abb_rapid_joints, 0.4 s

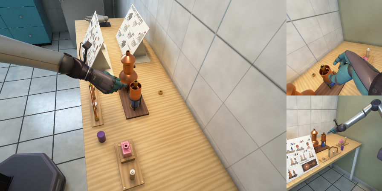R joints -10 53 28 86 60 -47 5, 716 263 233, 63 46 -62, 63 -78 6, 21, tips 14 22 125, 15 72 125, 7 44 69, -10 41 60, -22 40 55. Torso joints 711. Base. Camera 743 -242 724, 10 65 -75, 99 -7 8
MoveAbsJ [-10.2,53.1,28.2,86.4,60.1,-47.2,5.0], vmax, fine, tool0;
g_MoveTo 21.5;
Set_thumb [14.5,21.7,124.6];
Set_index [15.1,72.1,125.4];
Set_middle [6.5,44.3,69.5];
Set_ring [-10.1,41.2,60.4];
Set_little [-22.1,39.9,54.6];
Set_torso [710.7];
Set_base [0.0,0.0,0.0];

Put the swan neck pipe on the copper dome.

MoveAbsJ [-6.3,52.6,26.0,105.6,25.2,-56.4,24.1], vmax, fine, tool0;
g_MoveTo 21.7;
Set_thumb [14.6,21.2,124.7];
Set_index [15.1,71.5,125.3];
Set_middle [6.5,43.9,74.4];
Set_ring [-10.0,42.0,64.3];
Set_little [-20.8,39.2,59.8];
Set_base [0.1,0.1,0.0];
